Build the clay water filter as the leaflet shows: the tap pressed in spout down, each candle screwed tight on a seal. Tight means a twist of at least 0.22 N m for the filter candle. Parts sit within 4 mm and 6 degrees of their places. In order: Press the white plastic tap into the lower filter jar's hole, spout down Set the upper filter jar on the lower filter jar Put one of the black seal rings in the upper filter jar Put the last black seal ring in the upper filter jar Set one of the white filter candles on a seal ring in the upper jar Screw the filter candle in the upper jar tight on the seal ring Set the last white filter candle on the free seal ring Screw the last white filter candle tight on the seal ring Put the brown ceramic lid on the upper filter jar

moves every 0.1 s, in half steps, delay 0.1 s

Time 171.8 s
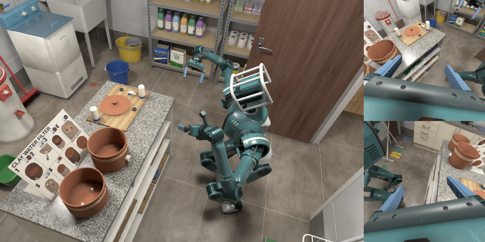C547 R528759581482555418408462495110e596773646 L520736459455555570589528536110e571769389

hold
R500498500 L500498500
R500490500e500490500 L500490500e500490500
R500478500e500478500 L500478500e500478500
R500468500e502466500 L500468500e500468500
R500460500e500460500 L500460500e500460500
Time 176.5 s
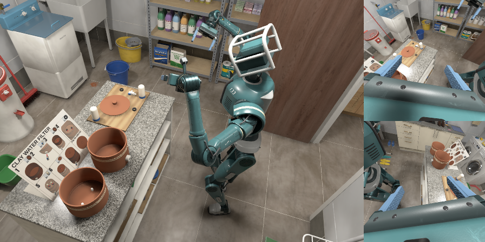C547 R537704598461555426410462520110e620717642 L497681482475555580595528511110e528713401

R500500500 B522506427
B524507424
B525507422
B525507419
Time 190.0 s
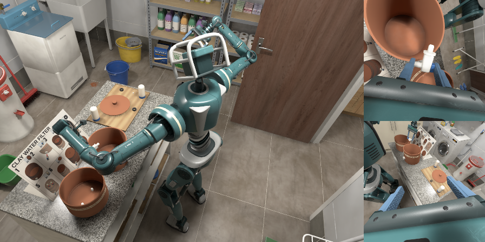C547 R516704590430555454430462560110e610717590 L394777441545589507566472431047e430731393

B492514534
B495507520
B499503509
B500505512
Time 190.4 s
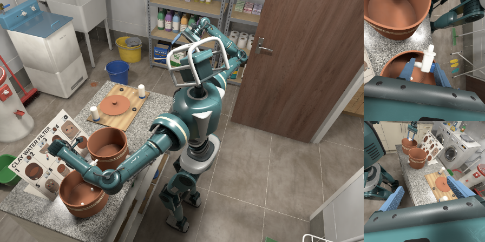C547 R503704580436555446424462552110e597717591 L398777418544589512573472438047e439731375

B500512525
B500520541
B499526553
B499530562
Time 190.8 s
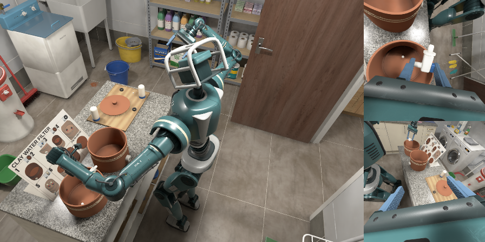C547 R494704575440555442420462547110e587717591 L400777406543589514577471444047e444732365

B498533569
B498535572
B498534571
B498532568
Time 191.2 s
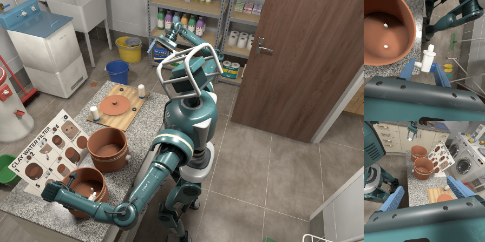C547 R468704552453555431413462530110e556717587 L410777368540589523587472460047e461731337

B498528561
B499524551
B500518538
B500511524
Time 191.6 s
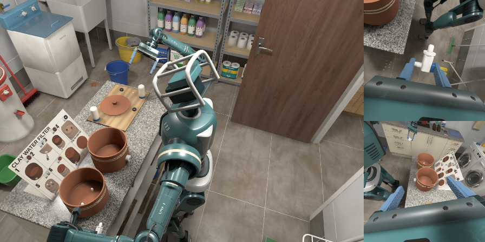C547 R450704527466555424409462513110e530717578 L426777336535589530593472477047e482731315

B500505510
hold
hold
hold
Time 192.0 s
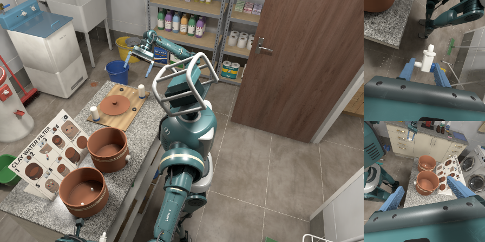C547 R446704521469555422408462509110e524717575 L431777329533589531594472481047e488732310

hold
hold
hold
L505498517504498499500
L510496539509494496500
